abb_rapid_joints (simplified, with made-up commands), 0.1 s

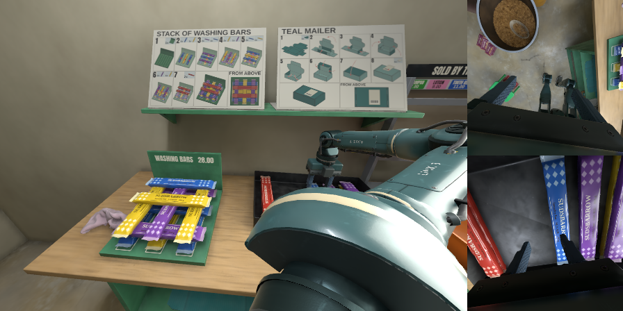R joints 64 127 -87 87 -73 73 17, 97 -697 111, 0 0 -100, -86 -51 0, 59. L joints 144 42 -119 94 -52 98 -136, 423 228 361, 0 0 -100, 0 -100 0, 110. Torso joints 348. Base. Head -55 26. Camera 82 -75 508, 52 -74 -44, -82 -57 0
T_ROB_R: MoveAbsJ [63.7,127.4,-87.0,87.3,-72.9,72.8,17.2], v10, fine, tool0;
T_ROB_R: g_MoveTo 58.5;
T_ROB_L: MoveAbsJ [143.9,41.9,-119.2,93.6,-51.8,98.3,-135.7], v10, fine, tool0;
T_ROB_L: g_MoveTo 110.0;
Set_torso [348.3];
Set_base [0.0,0.0,0.0];
Set_head [-55.0,26.0];

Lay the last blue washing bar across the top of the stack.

T_ROB_R: MoveAbsJ [64.6,126.7,-90.9,80.5,-71.5,71.8,13.2], v300, fine, tool0;
